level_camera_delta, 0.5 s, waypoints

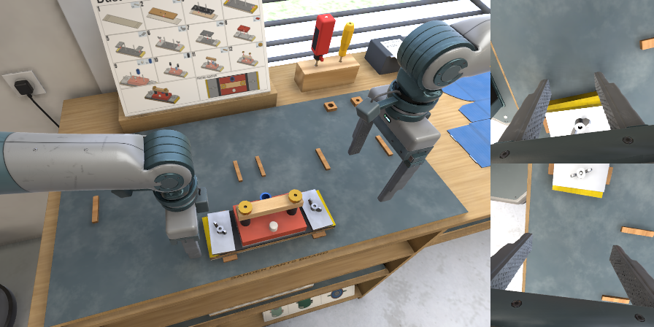R 252 486 354, 0 100 -1, -27 1 96, 110. L -110 589 258, 0 100 0, -18 0 98, 62. Base. Camera 632, 0 79 61, 100 0 0

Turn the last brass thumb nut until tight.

R498501500 L478451494500500500500 B500500500
